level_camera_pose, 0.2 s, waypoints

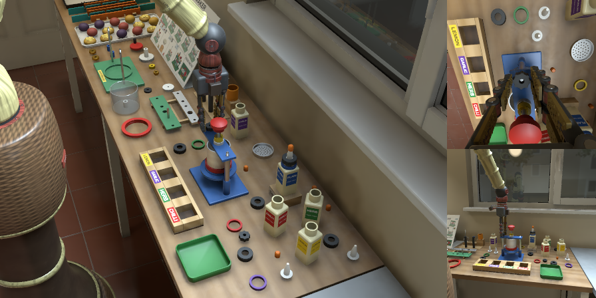R -26 965 1275, 0 100 0, 93 0 36, 33. Base. Camera 2001, 1 64 77, 100 -1 0
R493741569500600500593500536033 B500500500

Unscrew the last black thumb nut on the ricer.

R493741569499600500600501492033
